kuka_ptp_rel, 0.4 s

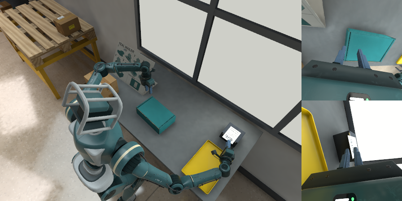R joints 28 42 12 57 101 -54 -160, 620 -519 81, 91 36 -19, 20 1 98, 13. L joints 100 30 -90 82 105 -89 47, 519 110 177, -2 -17 -99, -9 -98 17, 35. Torso joints 303. Base. Camera -117 -547 1234, 43 43 -79, 70 -71 -1

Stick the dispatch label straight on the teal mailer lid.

R: PTP_REL {A1 2.49, A2 -0.79, A3 -1.21, A4 -2.34, A5 -0.68, A6 0.17, A7 -0.83}
L: PTP_REL {A1 -0.02, A2 -0.03, A3 -0.01, A4 -0.08, A5 0.00, A6 -0.01, A7 -0.05}
